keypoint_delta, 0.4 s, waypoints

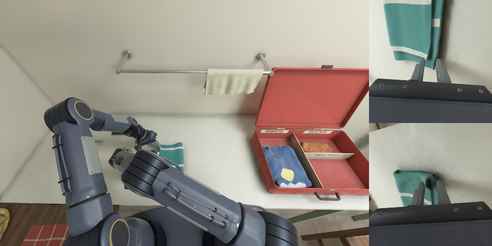R -154 777 295, 50 87 0, -87 50 0, 24. L -159 779 471, 50 87 0, -87 50 0, 24. Base. Head 0 50. Camera 821, 0 77 64, 100 0 0

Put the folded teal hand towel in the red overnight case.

R534451499468525501445514500 L534450500445515499469525499 B500500500 E499500
